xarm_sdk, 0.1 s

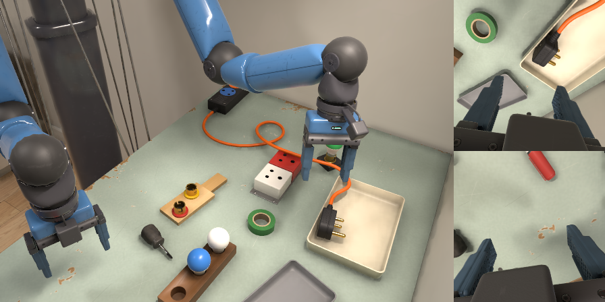R 483 -193 92, 0 0 -100, 0 -100 0, 94. L 630 267 174, 16 -11 -98, 58 81 0, 66. Base. Camera 976 -210 674, -64 44 -63, 56 83 2
right.set_servo_cartesian([482.8, -192.8, 92.1, 180.0, 0.0, 0.0])
right.set_gripper_position(850)
left.set_servo_cartesian([629.5, 267.2, 174.0, -179.9, 11.2, 144.5])
left.set_gripper_position(596)
base.move(0.0, 0.0, 0.0)

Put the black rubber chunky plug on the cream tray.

finish()
